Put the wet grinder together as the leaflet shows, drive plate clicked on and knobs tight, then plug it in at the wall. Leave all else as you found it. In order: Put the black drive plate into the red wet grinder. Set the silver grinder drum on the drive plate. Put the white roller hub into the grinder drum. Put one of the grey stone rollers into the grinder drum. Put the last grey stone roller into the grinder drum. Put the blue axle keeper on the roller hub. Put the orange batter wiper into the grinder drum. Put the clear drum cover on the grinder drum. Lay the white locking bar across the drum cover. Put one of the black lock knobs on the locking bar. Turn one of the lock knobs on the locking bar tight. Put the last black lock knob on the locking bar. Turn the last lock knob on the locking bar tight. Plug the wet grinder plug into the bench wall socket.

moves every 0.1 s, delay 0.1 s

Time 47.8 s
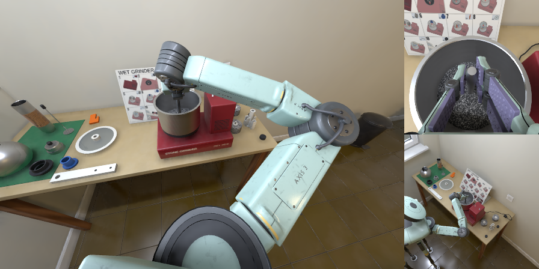C547 R475569375485568571598499521014e567552307 E508547

R500500497
R500500497
R501500498
R501499498
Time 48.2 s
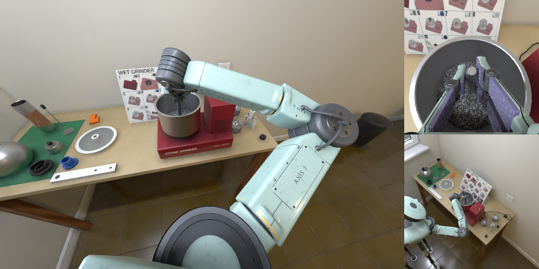C547 R475572375485568571598499521014e568554307 E508547

R500500497
R500500497
R500500498
R501499498500500500500
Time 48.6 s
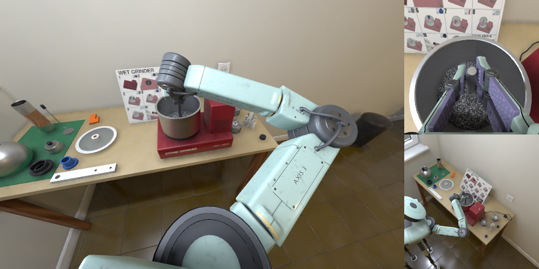C547 R475574375485568572598499521014e568554307 E508547

R500500497
R500501497
hold
hold
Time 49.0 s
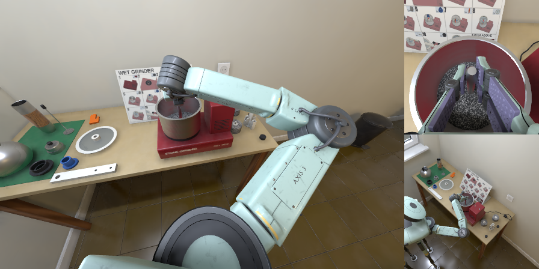C547 R475575375486568572598498521014e568555307 E508547

R500496498500500500500
hold
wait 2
R500495498
hold
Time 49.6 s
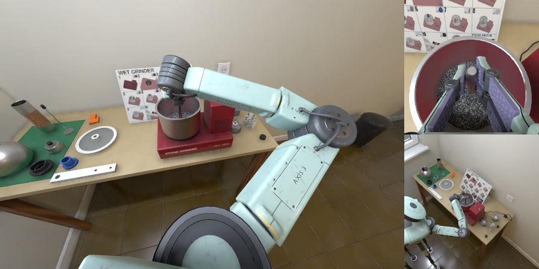C547 R475575375486568572598498521014e568555307 E508547

hold
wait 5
R500499499500500500522
hold
hold
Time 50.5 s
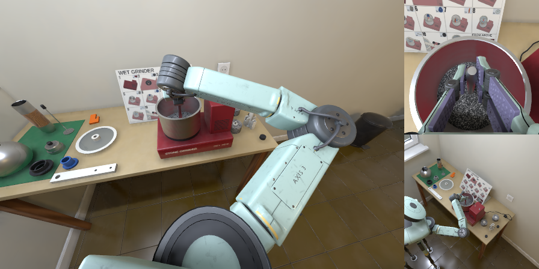C547 R474574375486568572598498521018e568555308 E508547

hold
hold
hold
hold
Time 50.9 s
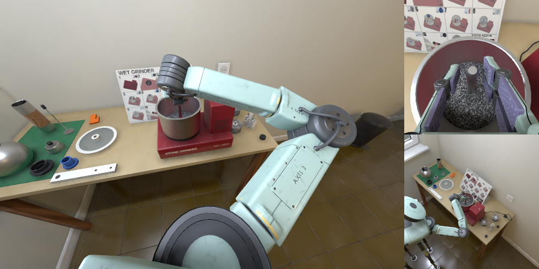C547 R475575375486568572598498521036e568555307 E508547

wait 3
R500501501
R500502501
hold
hold
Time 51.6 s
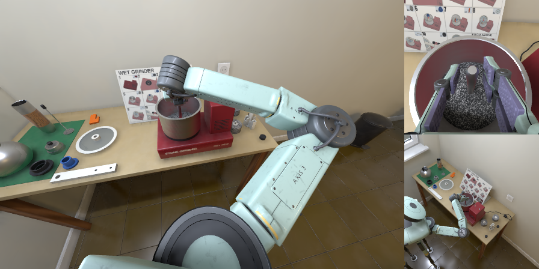C547 R475575375486569571598498521036e568555307 E508547

hold
R502487496
R503473491
R505463489
R508462491500501500518
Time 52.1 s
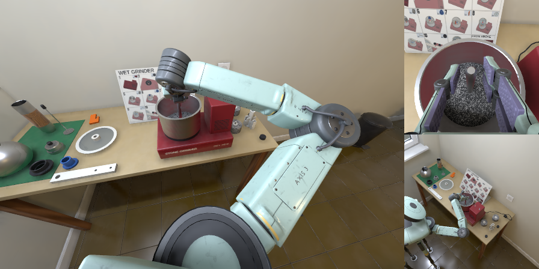C547 R475568372486568571598498521036e568550306 E508547

R515470497500502500500
R522484503500502500500
R529493508500502501500
R533498510501503501500
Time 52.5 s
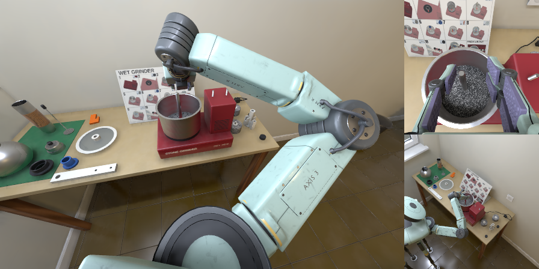C547 R482557371487568572598498519051e570548302 E508547

R541500513501504500500
R548500515501504500500
R553501516501504500500
R552500515501505500500
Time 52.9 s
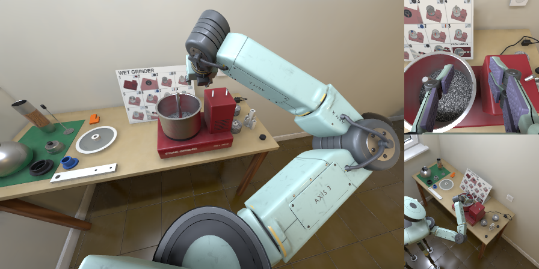C547 R499557377490568573599499514054e578554294 E508547

R548500514501505500500e511514484
R545500514501504500500e509515487
R544501514501504500500
R545503514501504500500
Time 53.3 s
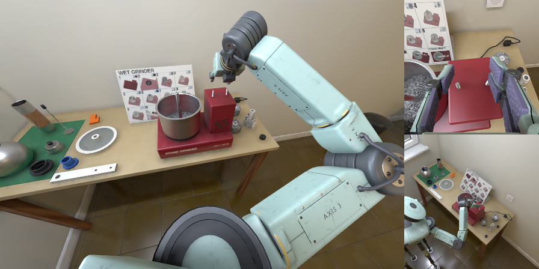C547 R523557384495567574600499508054e584562285 E508547

R547506514501505500500
R550511515501505500500
R549517515501505500500
R546523513501506500500
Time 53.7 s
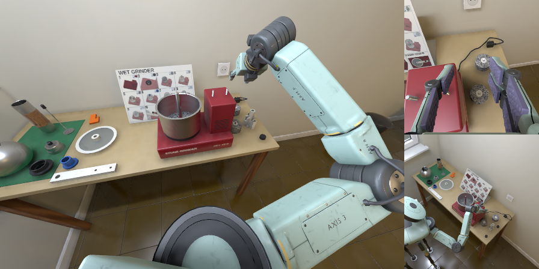C547 R541559389499566575600499502054e586566280 E508547

R540531512501506500500
R534539510501506500500
R527545508501505500500
R521549506501505500500
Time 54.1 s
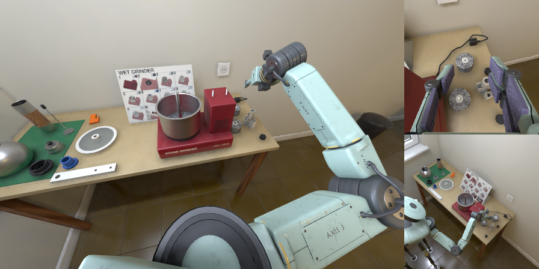C547 R561575395506565576600500492054e589579274 E508547

R517550505501505500500
R515548504501504500500
R512542503501504500500
R509531503501503500500
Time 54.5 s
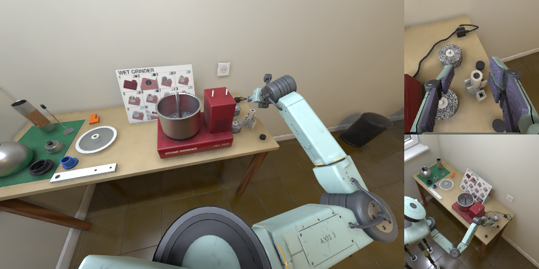C547 R568597397510564576599500486054e588592271 E508547

R505516501
R502506500
hold
hold
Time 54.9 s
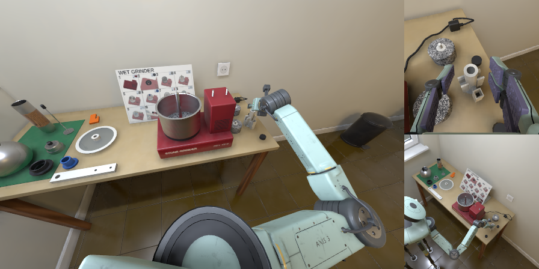C547 R570603398512563576599500484054e588595270 E508547

hold
R500510507
R501520513
R501525513
R502523510
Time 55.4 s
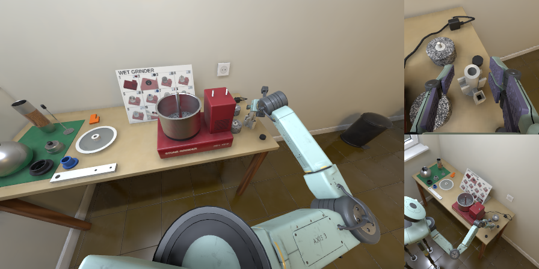C547 R571608401512564576599500484054e587598272 E508547

R501517507
R500511505
R500505503
hold
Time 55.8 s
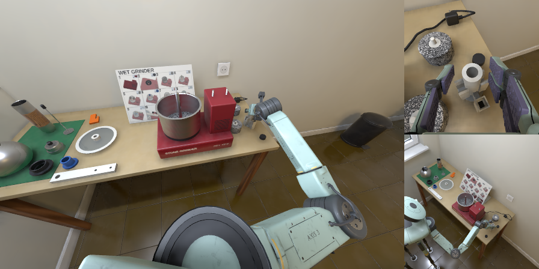C547 R571615404512563576599500484054e585601273 E508547

hold
R500500499500500500461
hold
hold
hold
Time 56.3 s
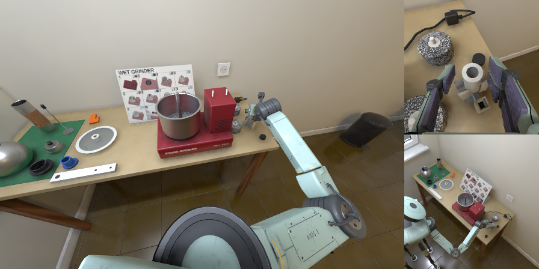C547 R571615404512563576599500484045e585601273 E508547

hold
hold
hold
hold
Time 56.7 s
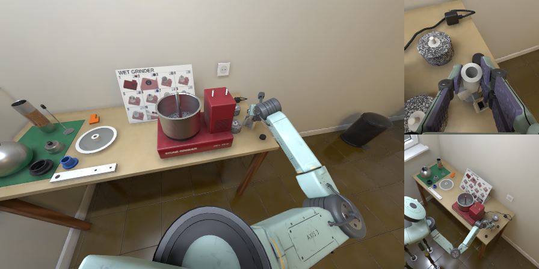C547 R571615404512563576599500484027e585601273 E508547

hold
hold
hold
hold
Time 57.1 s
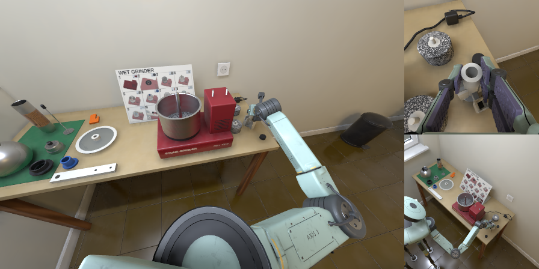C547 R571615404512563576599500484027e585601273 E508547

R500490500
R499478500
R497466499500499500500
R494460498500497500500
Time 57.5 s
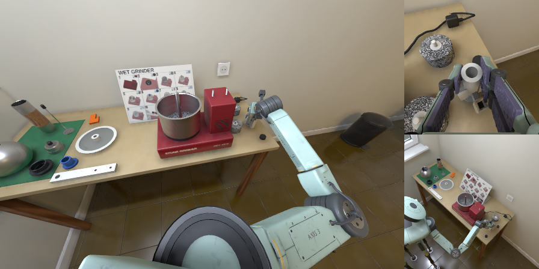C547 R570609404512563576599500484027e586596274 E508547

R491455498500495500500
R490452498500494500500
R490450497500494500500
R489449496500495500500
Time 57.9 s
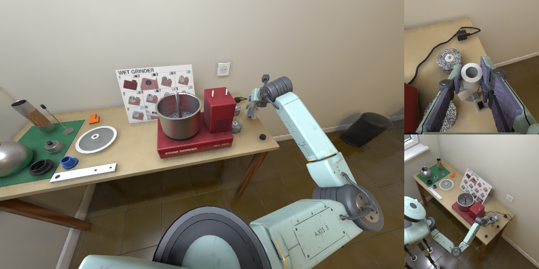C547 R567592403507564577600500491027e587588276 E508547

R488450497500495500500
R487451497500494500500
R484451495501494500500
R480454494501494500500
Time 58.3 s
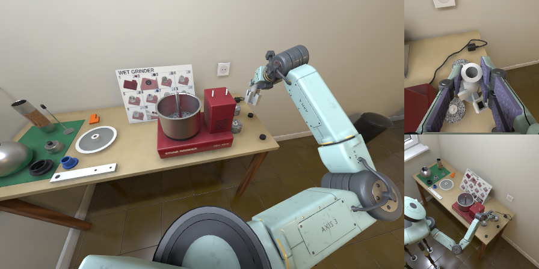C547 R562570402500564577600500499027e587575280 E508547

R475457492500493500500
R470460490500493500500
R464467489500493500500
R459473487500493500500
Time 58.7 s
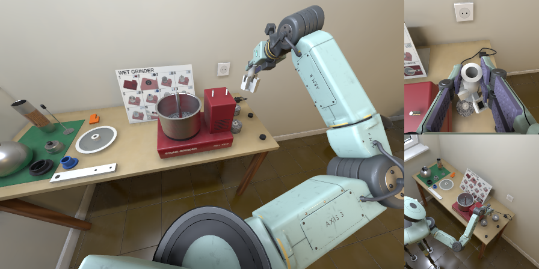C547 R549549398492563577599501510027e584562284 E508547

R456480486500493500500
R454485486500493500500
R456491487500494500500
R460495488500495500500
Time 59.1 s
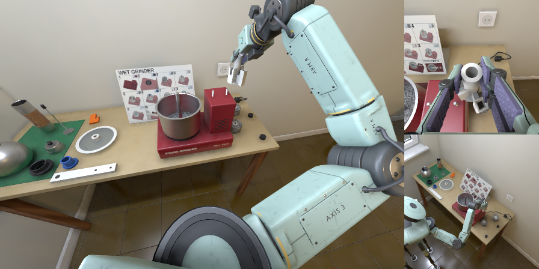C547 R533542393485564576598500519027e582557286 E508547

R461499487500495500500e495497509
R457499486500495500500e493496512
R453500486500495500500
R452500485500494500500
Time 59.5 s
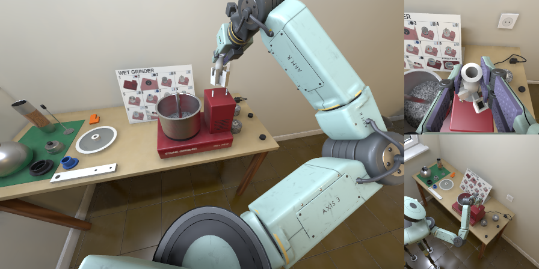C547 R512541386479563575596500527027e578553292 E508547

R452500484500494501500
R452499484500494501500
R451499485500494500500
R454499486500495500500
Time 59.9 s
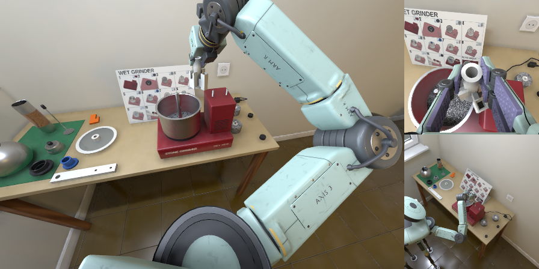C547 R493541380473563573594500534027e575550296 E508547

R462500488500495500500
R473500491500496500500
R485500494
R495500498
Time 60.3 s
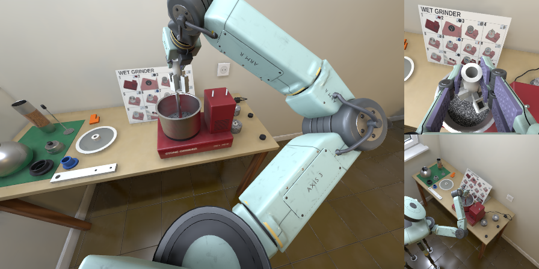C547 R475540375469563571591500541027e568545302 E508547

hold
hold
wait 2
R500501499
R500503499
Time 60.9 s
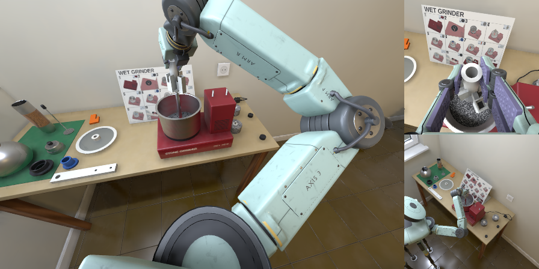C547 R475541375468563571591500541027e568545302 E508547

R500505499
R500505500500500499500
R500505500
R500505499
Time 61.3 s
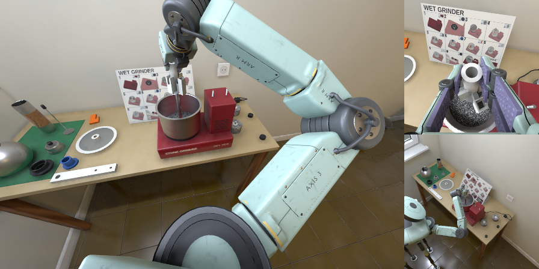C547 R475542374469563571591500541027e569545302 E508547

R501505499
R500504500
R500504500
R500505500
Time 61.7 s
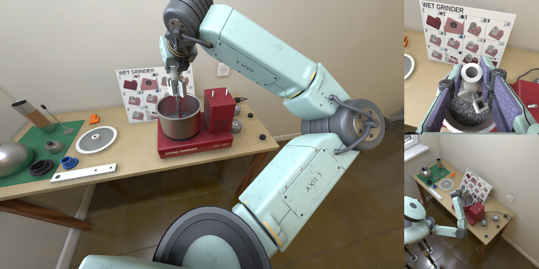C547 R475545374469564571591499541027e569546302 E508547

R500505500
R500504500
R500502499
R500501499
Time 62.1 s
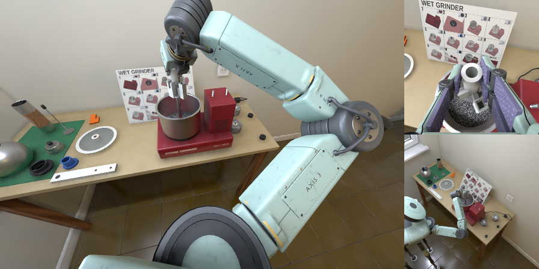C547 R475547374469563571591499541027e570547302 E508547

hold
hold
R499511500e502508502
R499522500e504514502
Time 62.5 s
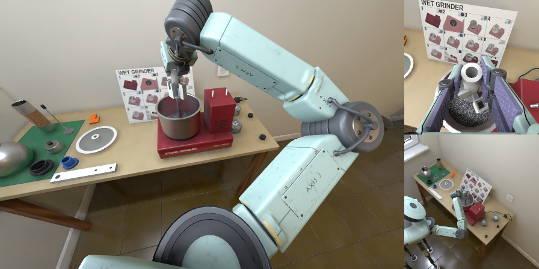C547 R475549374469564571591499541027e570549302 E508547

R500527500
R500526500
R500527500
R500527500
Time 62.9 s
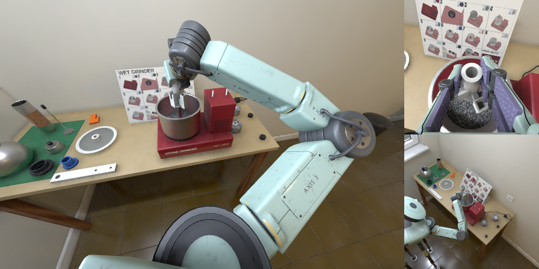C547 R475561374469563571591499541027e573555302 E508547

R500527500
R500526499
R500526499
R500526500
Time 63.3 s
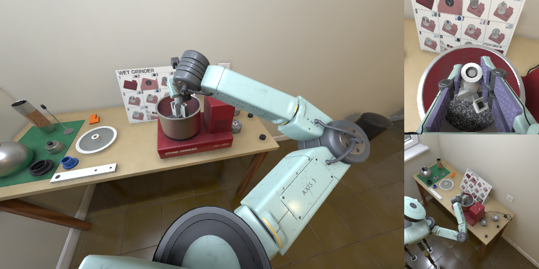C547 R475572374469563571591499541027e575561301 E508547

R500526500
R500525500
R500520500
R500513500
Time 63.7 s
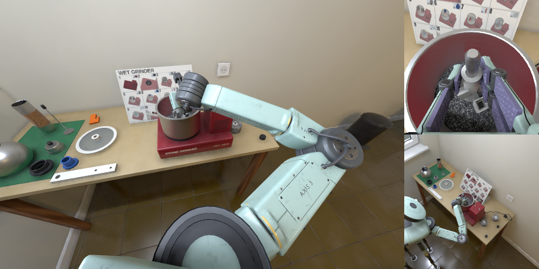C547 R475583374469563571591499541027e576567300 E508547

R500509499
R500506499
R500503500
hold
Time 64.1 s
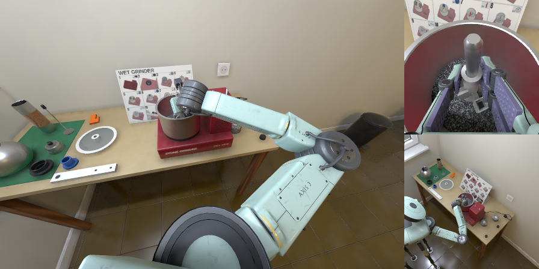C547 R475586374469563571591499541027e576569300 E508547

hold
R500500500
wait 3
R500500500500500500517
hold
hold
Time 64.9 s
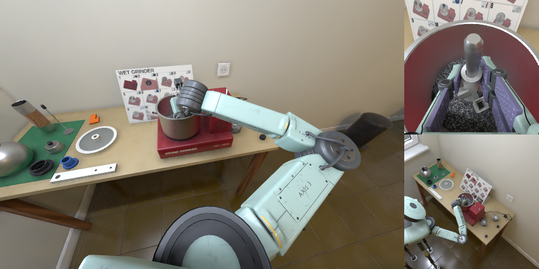C547 R475586374469563571591499541034e576568300 E508547

hold
hold
hold
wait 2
R501486498
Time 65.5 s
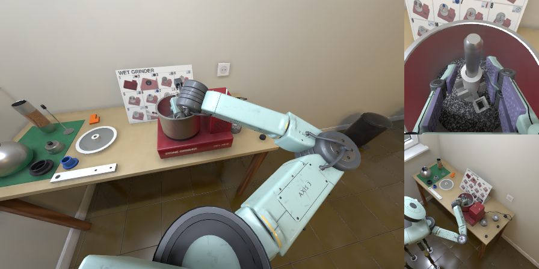C547 R475586374469563571591499541044e576569300 E508547

R502470495
R503461493
R503458494500500500540
R502456496500499500540
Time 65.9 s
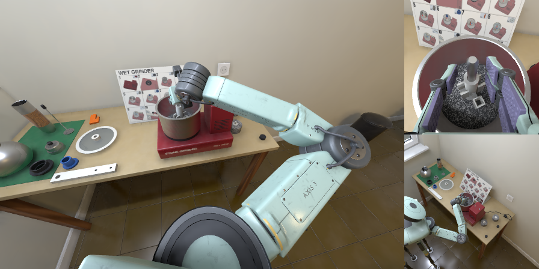C547 R476570372469563571591499541044e576560299 E508547

R502453496500499500540
R504450498500498500540
R508451501501497500540
R522461506501497501500
